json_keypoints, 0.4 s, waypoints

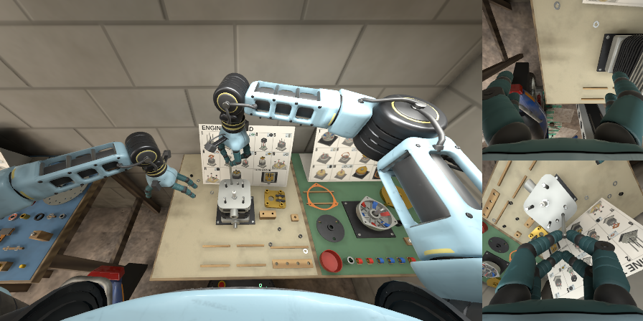R 456 22 1119, 1 1 -100, 70 71 1, 3, tips 18 -7 131, 19 12 131, -19 5 130, -19 -7 130. L 398 245 1004, -1 0 -100, 0 -100 0, 112, tips 19 77 124, 19 -77 124, -19 -77 124, -19 77 125. Base. Head 0 52. Camera 130 1 1523, 62 0 -79, 0 -100 0
{"right": {"points": [455.3, 20.6, 1238.6, 448.3, 13.4, 1118.5, 464.4, 29.7, 1118.8], "thumb": [18.1, -6.7, 131.2], "index": [18.6, 12.3, 131.2], "middle": [-18.6, 5.0, 130.3], "ring": [-18.6, -6.8, 130.1]}, "left": {"points": [399.3, 245.4, 1124.2, 398.1, 179.6, 1004.2, 398.5, 311.3, 1004.2], "thumb": [18.7, 77.1, 124.4], "index": [18.6, -76.8, 124.3], "middle": [-18.6, -77.1, 124.4], "ring": [-18.6, 77.1, 124.5]}, "base": [0.0, 0.0, 0.000], "head": [-0.001, 0.901]}

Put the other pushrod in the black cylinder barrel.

{"right": {"points": [455.2, 20.3, 1228.1, 449.2, 14.1, 1108.0, 463.2, 28.3, 1108.2], "thumb": [18.1, 0.4, 128.1], "index": [18.6, 0.3, 126.2], "middle": [-18.6, -2.8, 126.5], "ring": [-18.6, 1.1, 126.3]}, "left": {"points": [399.3, 245.6, 1124.1, 398.1, 179.9, 1004.0, 398.6, 311.6, 1004.2], "thumb": [18.6, 77.8, 123.8], "middle": [-18.6, -77.1, 124.2], "ring": [-18.6, 77.2, 124.4]}, "base": [-0.2, -0.2, 0.000]}
